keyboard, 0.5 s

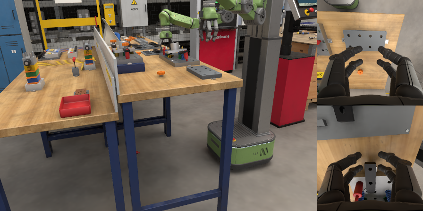R 46 308 1924, 0 100 0, 97 0 23, 38, tips 19 -27 146, 18 27 146, -18 27 146, -18 -28 146. L 246 156 1299, 0 100 0, 28 0 -96, 36, tips 19 26 147, 18 -26 147, -18 -26 146, -18 26 146. Base. Camera 1225, -1 37 93, 100 4 0

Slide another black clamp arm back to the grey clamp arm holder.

R> d4 r1 s19 k5 l1 ring 0 1 0
